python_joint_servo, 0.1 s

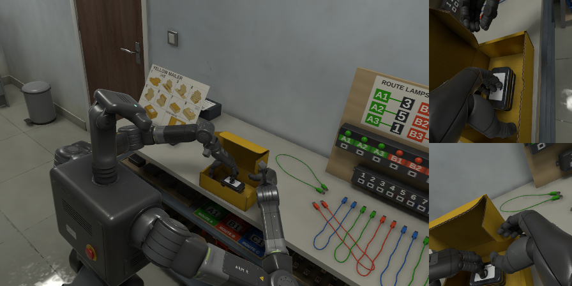R joints 50 49 -45 107 51 -37 90, 576 -124 996, 24 87 -43, 96 -27 0, 38, tips 16 28 123, 20 81 126, 4 83 125, -12 89 121, -28 91 108. L joints 78 21 -69 84 70 -73 6, 542 9 919, -7 10 -99, -61 78 12, 71, tips 15 -4 124, 21 -90 125, 4 -90 126, -13 -90 122, -28 -92 108. Torso joints 262. Base. Camera -350 -652 1805, 66 52 -54, 66 -75 7
right.servo_j([0.872, 0.853, -0.784, 1.876, 0.890, -0.648, 1.563])
right.gripper.move(0.038)
right.move_thumb(0.016, 0.028, 0.123)
right.move_index(0.020, 0.081, 0.126)
right.move_middle(0.004, 0.083, 0.125)
right.move_ring(-0.012, 0.089, 0.121)
right.move_little(-0.028, 0.091, 0.108)
left.servo_j([1.359, 0.369, -1.197, 1.470, 1.217, -1.280, 0.107])
left.gripper.move(0.071)
left.move_thumb(0.015, -0.004, 0.124)
left.move_index(0.021, -0.090, 0.125)
left.move_middle(0.004, -0.090, 0.126)
left.move_ring(-0.013, -0.090, 0.122)
left.move_little(-0.028, -0.092, 0.108)
torso.move(0.262)
base.move(0.000, 0.000, 0.000)

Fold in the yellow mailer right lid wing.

right.servo_j([0.844, 0.693, -0.745, 1.898, 0.573, -0.819, 1.778])
right.gripper.move(0.056)
right.move_thumb(0.015, 0.013, 0.124)
right.move_index(0.021, 0.086, 0.125)
right.move_middle(0.004, 0.080, 0.125)
right.move_ring(-0.012, 0.085, 0.121)
right.move_little(-0.028, 0.083, 0.109)
left.servo_j([1.356, 0.362, -1.206, 1.454, 1.220, -1.290, 0.105])
left.gripper.move(0.072)
left.move_index(0.020, -0.089, 0.125)
left.move_middle(0.004, -0.093, 0.126)
left.move_ring(-0.013, -0.089, 0.122)
